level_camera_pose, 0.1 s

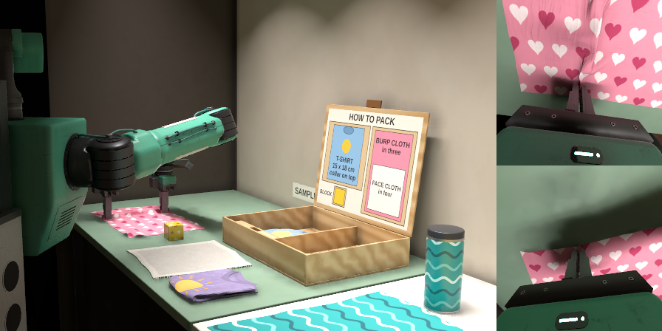R -284 479 2099, 1 100 0, 49 0 -87, 3. L -457 479 2009, 0 100 0, 48 0 -88, 4. Base. Camera 493, 0 15 99, 100 0 0
R429620775501600500549500413003 L386620752500600500548500412004 B500500500

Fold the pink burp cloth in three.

R429621775501600500549500413000 L386621752500600500548500412000
